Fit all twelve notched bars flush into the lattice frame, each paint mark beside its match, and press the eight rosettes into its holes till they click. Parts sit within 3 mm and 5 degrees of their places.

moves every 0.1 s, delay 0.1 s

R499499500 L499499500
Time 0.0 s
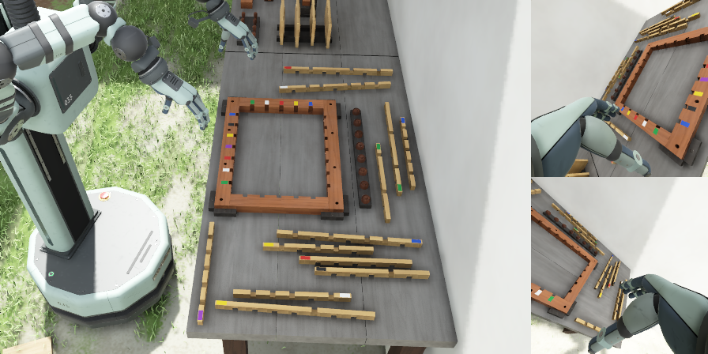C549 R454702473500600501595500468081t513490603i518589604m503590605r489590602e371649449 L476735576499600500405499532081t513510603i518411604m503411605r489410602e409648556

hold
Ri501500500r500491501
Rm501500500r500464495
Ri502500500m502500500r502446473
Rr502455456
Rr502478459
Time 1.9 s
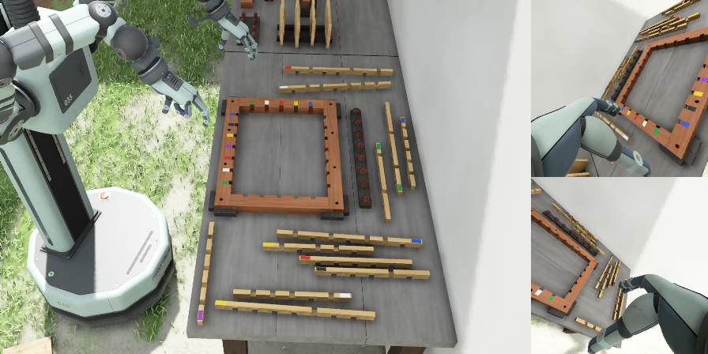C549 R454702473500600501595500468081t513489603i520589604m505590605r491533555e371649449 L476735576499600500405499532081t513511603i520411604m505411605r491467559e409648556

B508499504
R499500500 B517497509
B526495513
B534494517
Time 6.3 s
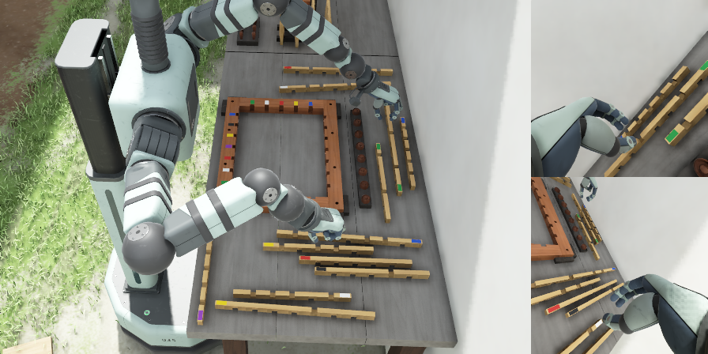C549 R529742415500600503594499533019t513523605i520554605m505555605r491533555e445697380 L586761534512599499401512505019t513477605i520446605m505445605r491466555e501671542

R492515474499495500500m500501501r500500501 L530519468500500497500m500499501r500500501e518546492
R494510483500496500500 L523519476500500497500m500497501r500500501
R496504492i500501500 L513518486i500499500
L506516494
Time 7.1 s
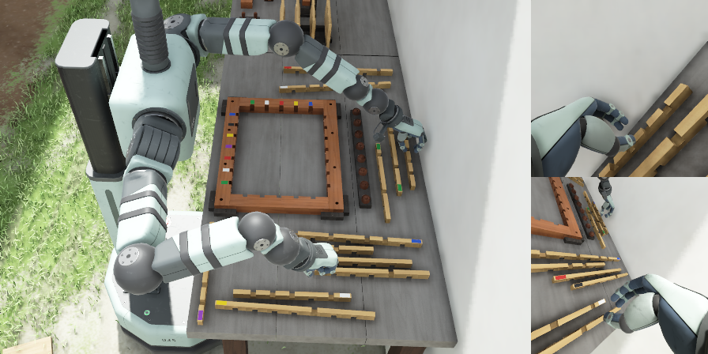C549 R526750402500600502592499540017t513524605i520554605m505554606r491534556e440707378 L601775519516599498402516506018t513476605i520446605m505445605r491466555e509695538

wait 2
L499499501
R498498502
R498497502
R498498502
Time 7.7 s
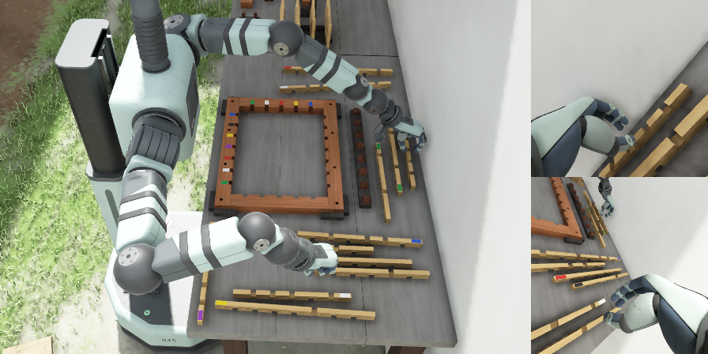C549 R525750402500600502592499540017t513524605i520554605m505554606r491534556e440707378 L601775519516599498402517506018t513476605i520446605m505445605r491466555e509695538

hold
hold
hold
L499505502500500499500
L499512503500500498500
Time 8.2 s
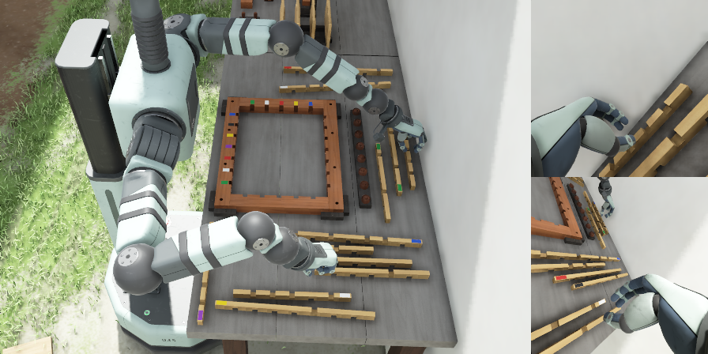C549 R525750402500600502592499540017t513524605i520554605m505554606r491534556e440707378 L602775519517599498402517506018t513476605i520446605m505445605r491466555e509695538

L499516503
L499516503500500499500
L499513502
L498509501
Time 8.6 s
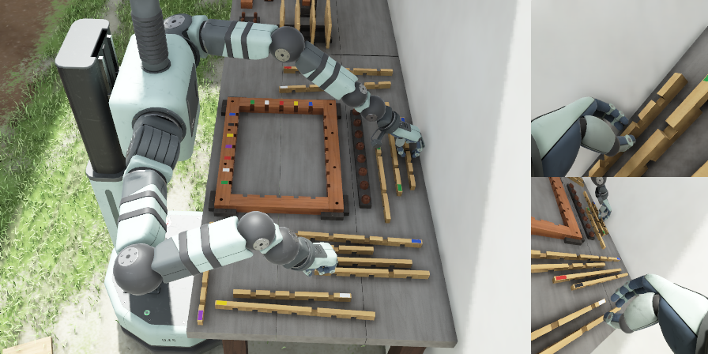C549 R525750402500600502592499540017t513524605i520554605m505554606r491534556e440707378 L602782520518598499402518506018t513476605i520446605m505445605r491466555e510700538

L498504501
hold
hold
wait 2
L498498501
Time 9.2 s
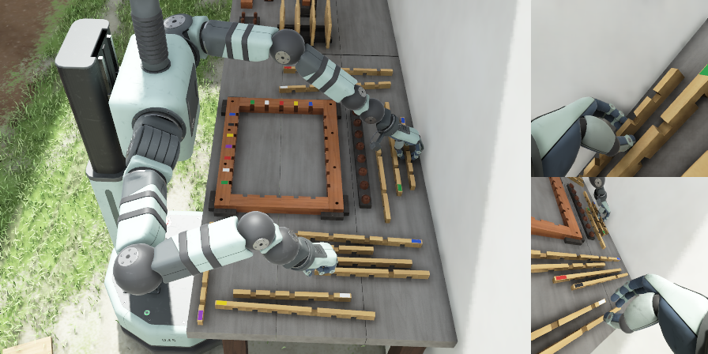C549 R525750402500600502592499540017t513524605i520554605m505554606r491534556e440707378 L601784520518598499402518506018t513476605i520446605m505445605r491466555e510702538

hold
hold
hold
Lt500495500i500503500m500503500
Lt500494500i500504500m500505500
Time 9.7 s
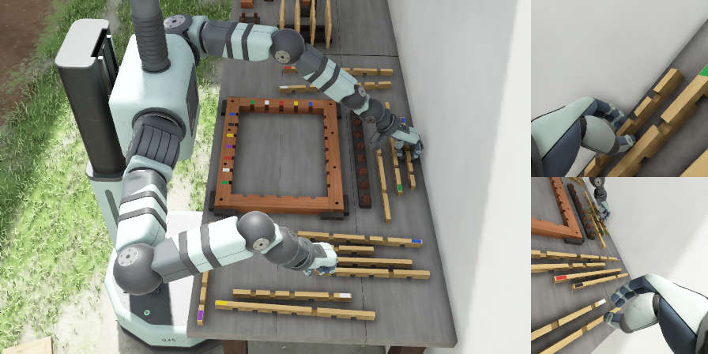C549 R525750402500600502592499540017t513524605i520554605m505554606r491534556e440707378 L601783520518598499402519506018t513476605i520446605m505446605r491466555e510701538

Lm500505500
Lt500498500i501500500m500501500
Lt501486495i499506498m500506497r500500499
Lt503475488i498511495m499511494r500500497
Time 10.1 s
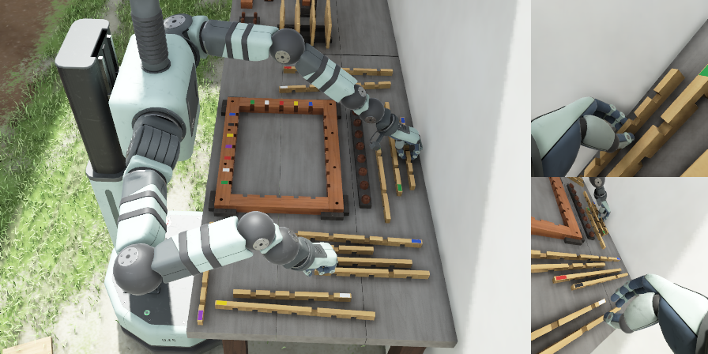C549 R525750402500600502592499540017t513524605i520554605m505554606r491534556e440707378 L601783520518598499402519506011t513472605i520448605m505449606r491466555e510701538

L499495502t503473487i498513495m499512494
L499487502t503476488i498513495m499513494
L499476501500500503500t503474487i498514494m500514493r500500498
L499466501500500508500r500500498
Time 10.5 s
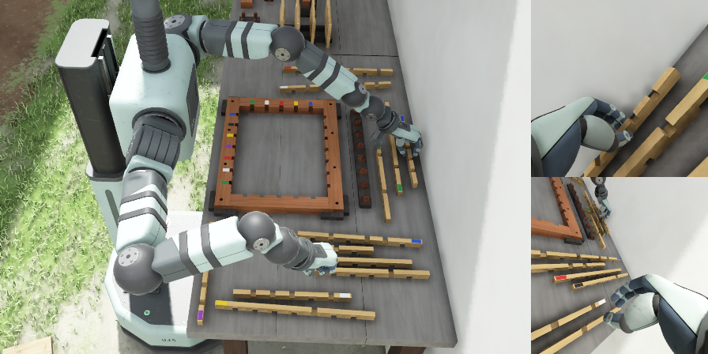C549 R525750402500600502592499540017t513524605i520554605m505554606r491534556e440707378 L601780520518598499402518506006t513468604i520449605m505450605r491466553e510700538

L491463506500495511500t503475488i498514495m499513494r500500498
L476467514499487511500t503477489i498512496m498512494r500500498
L461477520498479508500t502478490i498511496m498511495r500500498
L451488525498474504500t502480491m499510495r500499498
